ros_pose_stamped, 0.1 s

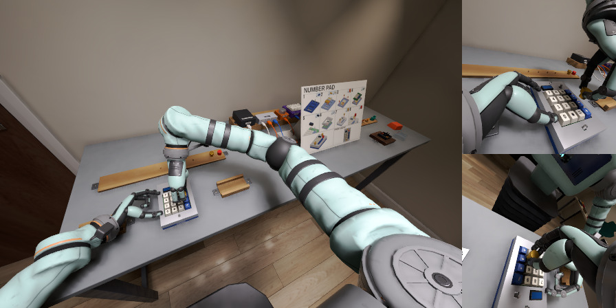R 437 -31 75, 0 0 -100, -91 41 0, 14, tips 13 25 104, 20 52 106, 5 51 105. L 457 47 35, -1 -87 -50, -100 1 0, 38, tips 16 -5 105, 15 -73 106, 6 -37 61. Base. Camera 174 -35 489, 62 -34 -71, -40 -91 8
right_pose: {position: {x: 0.4370, y: -0.0307, z: 0.0750}, orientation: {x: -0.541, y: 0.841, z: 0.000, w: 0.001}}
right_gripper: {position: 0.0136}
right_thumb: {thumb_x: 0.0129, thumb_y: 0.0253, thumb_z: 0.1043}
right_index: {index_x: 0.0200, index_y: 0.0516, index_z: 0.1058}
right_middle: {middle_x: 0.0051, middle_y: 0.0514, middle_z: 0.1047}
left_pose: {position: {x: 0.4569, y: 0.0471, z: 0.0352}, orientation: {x: 0.606, y: -0.617, z: 0.354, w: 0.356}}
left_gripper: {position: 0.0376}
left_thumb: {thumb_x: 0.0160, thumb_y: -0.0047, thumb_z: 0.1048}
left_index: {index_x: 0.0151, index_y: -0.0731, index_z: 0.1057}
left_middle: {middle_x: 0.0056, middle_y: -0.0367, middle_z: 0.0613}
base: {forward: 0.0000, left: 0.0000, turn_left: 0.000}

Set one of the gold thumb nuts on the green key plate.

right_pose: {position: {x: 0.4080, y: -0.0134, z: 0.0756}, orientation: {x: -0.663, y: 0.749, z: 0.004, w: -0.003}}
right_gripper: {position: 0.0000}
right_thumb: {thumb_x: 0.0135, thumb_y: 0.0305, thumb_z: 0.1034}
right_index: {index_x: 0.0192, index_y: 0.0476, index_z: 0.1047}
right_middle: {middle_x: 0.0050, middle_y: 0.0504, middle_z: 0.1044}
left_pose: {position: {x: 0.4571, y: 0.0464, z: 0.0309}, orientation: {x: 0.609, y: -0.616, z: 0.349, w: 0.358}}
left_gripper: {position: 0.0373}
left_thumb: {thumb_x: 0.0126, thumb_y: -0.0049, thumb_z: 0.1047}
left_index: {index_x: 0.0122, index_y: -0.0727, index_z: 0.1054}
left_middle: {middle_x: 0.0055, middle_y: -0.0367, middle_z: 0.0611}
base: {forward: 0.0001, left: -0.0001, turn_left: 0.000}
